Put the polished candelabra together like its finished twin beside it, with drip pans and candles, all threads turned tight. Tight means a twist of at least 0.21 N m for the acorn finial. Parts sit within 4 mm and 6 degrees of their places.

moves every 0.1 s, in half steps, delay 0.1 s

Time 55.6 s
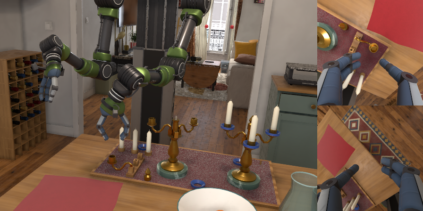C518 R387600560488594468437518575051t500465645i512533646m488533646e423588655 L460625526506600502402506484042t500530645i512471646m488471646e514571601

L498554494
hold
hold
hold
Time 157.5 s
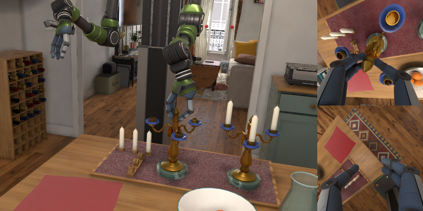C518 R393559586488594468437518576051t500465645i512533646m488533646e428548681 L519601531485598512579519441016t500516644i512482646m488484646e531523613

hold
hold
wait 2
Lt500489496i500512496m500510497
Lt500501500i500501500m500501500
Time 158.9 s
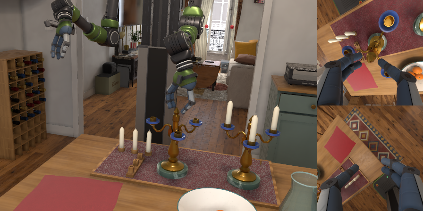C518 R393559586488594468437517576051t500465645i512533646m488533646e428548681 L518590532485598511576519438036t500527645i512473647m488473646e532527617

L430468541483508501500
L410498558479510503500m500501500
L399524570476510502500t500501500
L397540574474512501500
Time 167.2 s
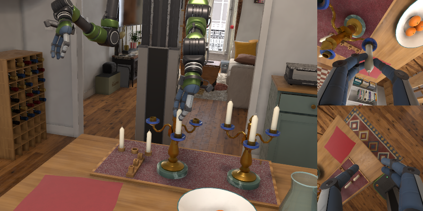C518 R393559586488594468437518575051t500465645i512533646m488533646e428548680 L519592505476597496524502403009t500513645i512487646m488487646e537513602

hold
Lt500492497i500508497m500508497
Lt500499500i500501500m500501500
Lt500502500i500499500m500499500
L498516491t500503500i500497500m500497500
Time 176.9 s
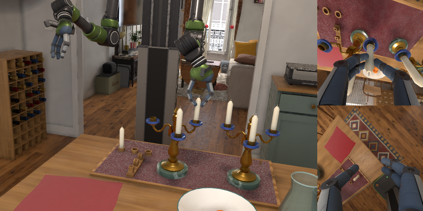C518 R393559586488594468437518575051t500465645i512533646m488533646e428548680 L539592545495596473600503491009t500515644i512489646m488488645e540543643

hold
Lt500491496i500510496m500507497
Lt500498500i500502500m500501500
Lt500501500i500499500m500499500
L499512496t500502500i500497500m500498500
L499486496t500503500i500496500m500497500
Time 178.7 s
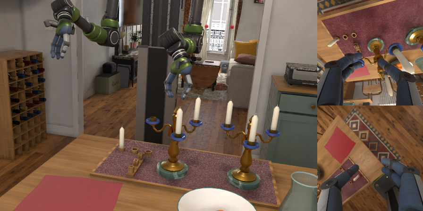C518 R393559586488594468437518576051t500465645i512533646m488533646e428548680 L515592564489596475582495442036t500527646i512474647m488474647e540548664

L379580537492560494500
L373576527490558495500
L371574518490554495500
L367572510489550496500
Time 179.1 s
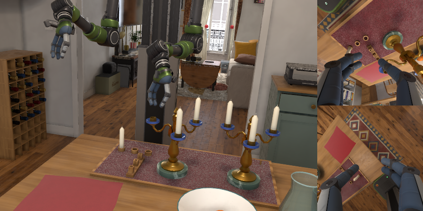C518 R393559586488594468437517576051t500465645i512533646m488533646e428548680 L495605571485596475557488419036t500527646i512474647m488474647e539549667

L366570503489546496500
L368570502489542496500
L375568501492536496500
L405570499493528498500
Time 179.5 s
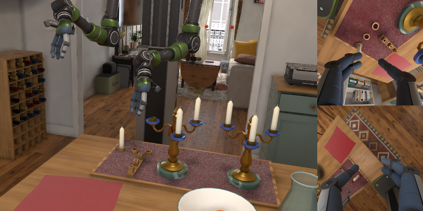C518 R393559586488594468437517576051t500465645i512533646m488533646e428548680 L473616572481595474534481408036t500527646i512474647m488474647e532547661

L439566499496520498500
L470550499497512500500
hold
hold
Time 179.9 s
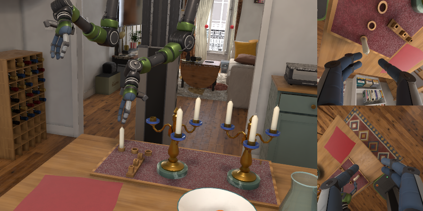C518 R393559586488594468437518576051t500465645i512533646m488533646e428548680 L463624573480594474524479405036t500527646i512474647m488474647e527546657

hold
hold
L502532496t500496500i500504500m500504500
L502558496t500495500i500505500m500505500
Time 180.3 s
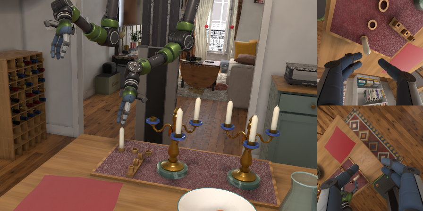C518 R393559586488594468437518576051t500465645i512533646m488533646e428548680 L463625573479594474523479405036t500527646i512474647m488474647e526545657

L502576496t500495500m500505500
L500574497t500495500i500505500m500505500
L500554497t500495500i500505500m500505500
Lt500495500i500505500m500505500
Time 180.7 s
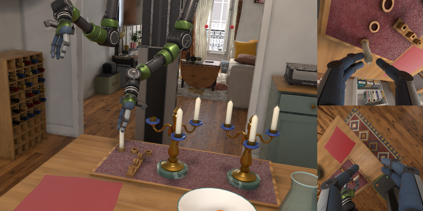C518 R393559586488594468437518576051t500465645i512533646m488533646e428548680 L463636573479594474524479405024t500521646i512479647m488480647e522543652

Lt500495500i500505500m500505500
Lt500495500i500505500m500505500
L499506496t500495500i500505500m500505500
Lt500500499i500500499m500505500
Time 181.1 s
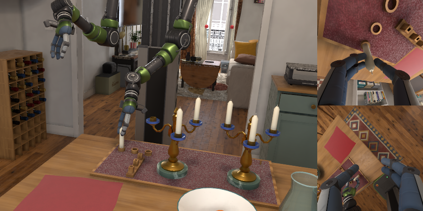C518 R393559586488594468437518576051t500465645i512533646m488533646e428548680 L463638573479594474523479405014t500516646i512484647m488485647e521543652

Lt500495498i500503499m500503499
Lt500488494i500509496m500508496
L499494496t500485493i500511496m500510495
L499472496t500486494
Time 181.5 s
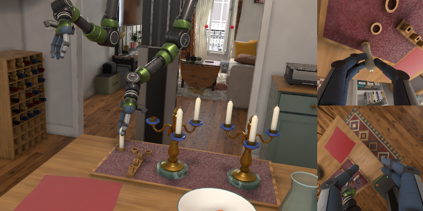C518 R393559586488594468437518576051t500465645i512533646m488533646e428548680 L463638573479594474523479405012t500515645i512485646m488487647e521543652

L500448494502498499500t500487495i500511496
L504430492503496497500i500512496
L510418484505492496500t500487494i500513495m500511495
L519412476508490494500t500489496i500512496m500510496
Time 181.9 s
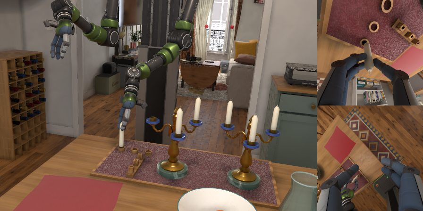C518 R393559586488594468437518576051t500465645i512533646m488533646e428548680 L463628572480595474525479405010t500513644i512485646m488487646e525545656

L530404461509486492500
L541402449511484491500
L550400439511482491500
L556400434508480491500t500487495i500513495m500511496
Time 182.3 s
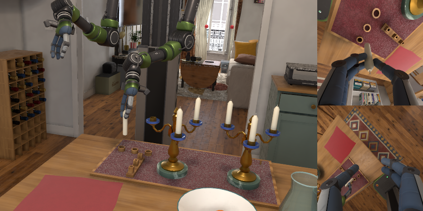C518 R393559586488594468437518576051t500465645i512533646m488533646e428548680 L469612566486596478531483407010t500513644i512485647m488487646e526545654

L560400431506478492500t500489496i500511496m500510496
L564404430505478493500
L567406427502478493500
L570410428500480494500
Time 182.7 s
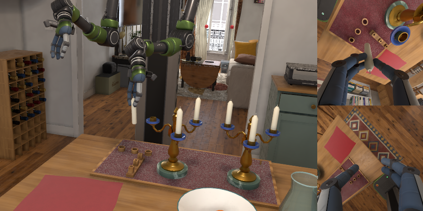C518 R393559586488594468437518576051t500465645i512533646m488533646e428548680 L479595555493598480542484410010t500513645i512485647m488487646e526543648

L568420429499482496500
L568436435500484497500
L554466446500488497500
L537502463499490498500
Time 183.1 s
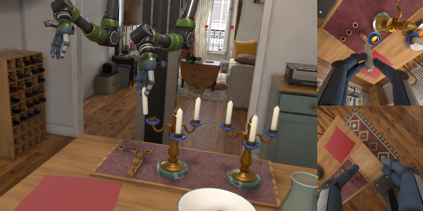C518 R393559586488594468437518576051t500465645i512533646m488533646e428548680 L488583546496598479549484415010t500513645i512485647m488487646e525541642

L519522479
hold
hold
hold
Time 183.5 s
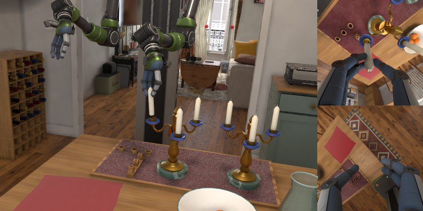C518 R393559586488594468437518576051t500465645i512533646m488533646e428548680 L493583541498598478553483417010t500513645i512485647m488487646e526540640

hold
L507510499500500503500
L514514504501500507500
L517516504499500508500
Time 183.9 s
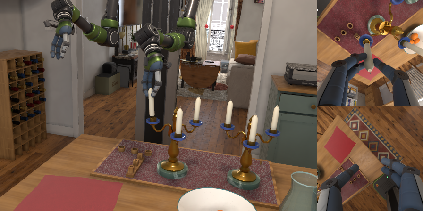C518 R393559586488594468437518576051t500465645i512533646m488533646e428548680 L494584542497598478553483417010t500513645i512485647m488487646e527541641

L514516504499500508500
L508518501
L504518499
L502518496i500512495
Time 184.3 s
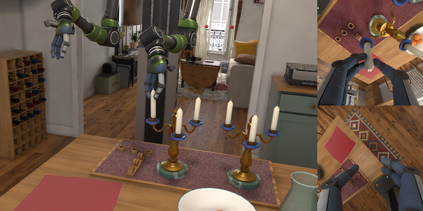C518 R393559586488594468437518576051t500465645i512533646m488533646e428548680 L496586543493597478554485417010t500513645i512485647m488487646e529542643

L499516496
L499514496
hold
Lt500488495i500513494m500512495
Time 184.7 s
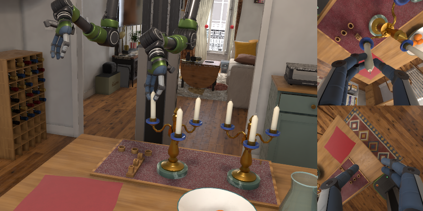C518 R393559586488594468437518576051t500465645i512533646m488533646e428548680 L496588543493597478554485417010t500513645i512485646m488487646e529542643

Lt500486494i500515494m500513495
Lt500484493i500516493m500514494
hold
L502514496
L502524496
L503534497
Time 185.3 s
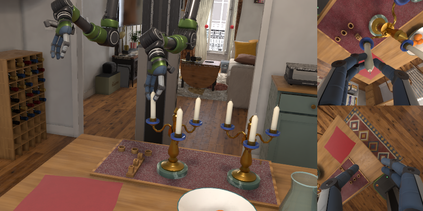C518 R393559586488594468437518576051t500465645i512533646m488533646e428548680 L496588543493597478554485417010t500513644i512485646m488487646e529542643

L503540497
L503538497
L502530496
hold
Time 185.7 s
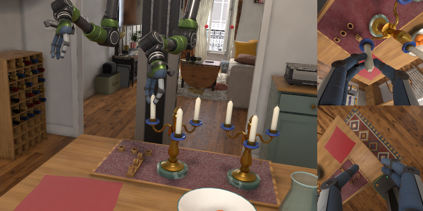C518 R393559586488594468437518576051t500465645i512533646m488533646e428548680 L496592543493597478554485417009t500513644i512485646m488487646e529542643

L502516496
hold
hold
Lt500489496i500513495m500510496
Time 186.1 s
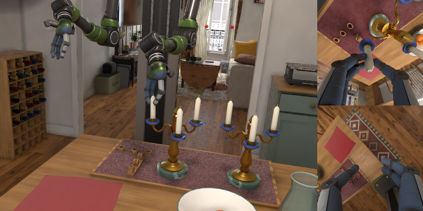C518 R393559586488594468437518576051t500465645i512533646m488533646e428548680 L496592543493597478554485417009t500513644i512485646m488487646e529542643

L502518496502502499500t500496499i500504499m500504499
Lt500501500i500499500m500499500
L502512496502500499500t500502500i500498500m500498500
L502490496t500503500i500496500m500496500
L502462496t500504500i500496500m500496500
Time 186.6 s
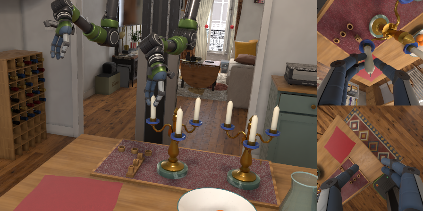C518 R393559586488594468437517576051t500465645i512533646m488533646e428548680 L496593543493597479553485417015t500516645i512483646m488485646e529542643

L501438502498502501500t500506500i500494500m500493500
L503430513498504501500m500494500
L509444548497508500500t500504500i500498500
L513468583497512500500t500502501m500498501
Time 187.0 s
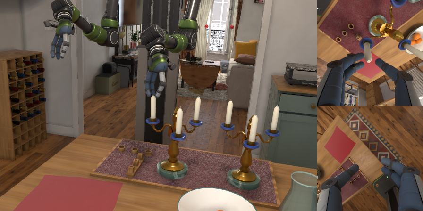C518 R393559586488594468437518576051t500465645i512533646m488533646e428548680 L497582545492597477552484416026t500522645i512477646m488478646e530543645

L521494614494518500500
L523506630493520501500
L526514635492522499500
L524518637492524499500
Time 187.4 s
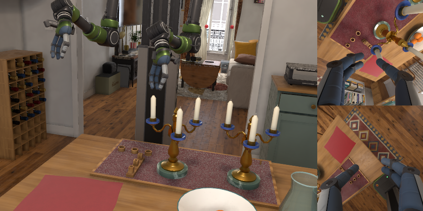C518 R393559586488594468437518576051t500465645i512533646m488533646e428548680 L500581565490596474543481412028t500523646i512478646m488477647e539548665

L524520637492524499500
L524520637493524501500
L525518634493522501500
L522516628494520500500
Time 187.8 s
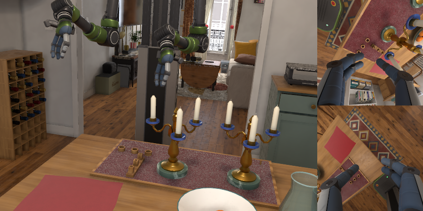C518 R393559586488594468437518576051t500465645i512533646m488533646e428548680 L504583588487595471531476408028t500523646i512478646m488478647e553548687

L521514608496516501500
L516512584
L510510549500506500500
L504508523
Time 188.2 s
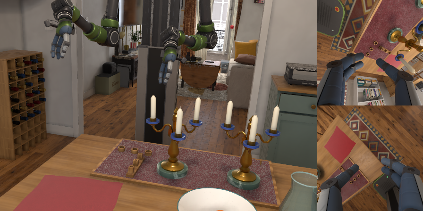C518 R393559586488594468437518576051t500465645i512533646m488533646e428548680 L507585604484594470524474406028t500523646i512478646m488478647e565544700

hold
hold
hold
hold
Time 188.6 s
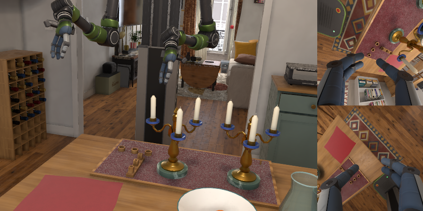C518 R393559586488594468437517576051t500465645i512533646m488533646e428548680 L507585605484594470523474406028t500523646i512478646m488478647e566544700

hold
hold
L500504497
L500504497
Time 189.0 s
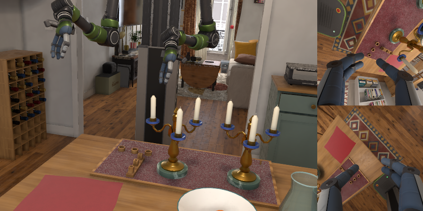C518 R393559586488594468437518576051t500465645i512533646m488533646e428548680 L507585605484594470523474406028t500523646i512478646m488478647e566544700

hold
hold
hold
hold
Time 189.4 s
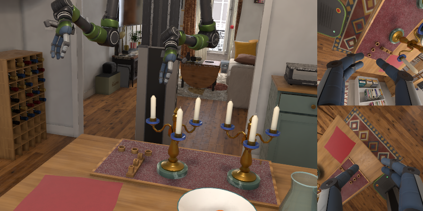C518 R393559586488594468437517576051t500465645i512533646m488533646e428548680 L507585605484594470523474406028t500523646i512478646m488478647e566544700

hold
hold
hold
hold
